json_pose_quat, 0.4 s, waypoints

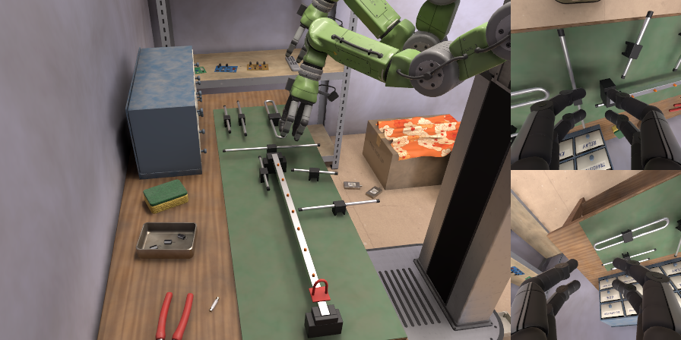R 362 -402 211, 39 -16 -91, 38 92 0, 50, tips 18 -33 146, 18 33 147, -18 33 147, -18 -33 147. L 436 -121 99, 34 23 -91, 10 96 27, 29, tips 19 23 146, 18 -23 146, -18 -23 147, -18 22 146. Base. Camera 660 844 683, -11 -80 -58, -99 14 -1
{"right": {"position": [0.362, -0.402, 0.211], "rotation": [0.212, 0.191, 0.958, -0.041], "gripper": 0.050, "thumb": [0.018, -0.033, 0.146], "index": [0.018, 0.033, 0.147], "middle": [-0.018, 0.033, 0.147], "ring": [-0.018, -0.033, 0.147]}, "left": {"position": [0.436, -0.121, 0.099], "rotation": [0.164, 0.073, 0.975, 0.129], "gripper": 0.029, "thumb": [0.019, 0.023, 0.146], "index": [0.018, -0.023, 0.146], "middle": [-0.018, -0.023, 0.147], "ring": [-0.018, 0.022, 0.146]}, "base": [0.000, 0.000, 0.000]}

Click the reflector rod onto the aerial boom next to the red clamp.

{"right": {"index": [0.018, 0.033, 0.146]}, "left": {"position": [0.473, -0.159, 0.095], "rotation": [0.220, 0.042, 0.970, 0.098], "gripper": 0.030, "thumb": [0.019, 0.022, 0.146], "middle": [-0.018, -0.023, 0.146], "ring": [-0.018, 0.023, 0.146]}}
